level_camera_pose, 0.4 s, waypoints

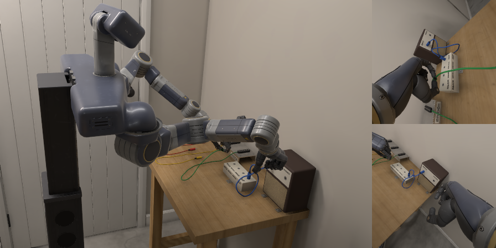R 292 613 1032, -14 98 16, 74 0 67, 15, tips 18 26 106, 17 68 108, 6 44 74, -10 40 66, -21 39 60. L 223 752 1410, 45 89 8, -68 28 67, 1, tips 17 -35 106, 22 -56 108, 7 -45 62, -10 -43 56, -22 -42 50. Base. Camera 867, 3 41 91, 100 -7 0
R573653508486598516574500567015t500500500i500500500m500500500r500500500l500500500 L556688603545589508432528567001t500500500i500500500m500500500r500500500l500500500 B500500500

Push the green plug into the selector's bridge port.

Ri500501500r500500499 L560682599537593495419535548000t501489494i498510493
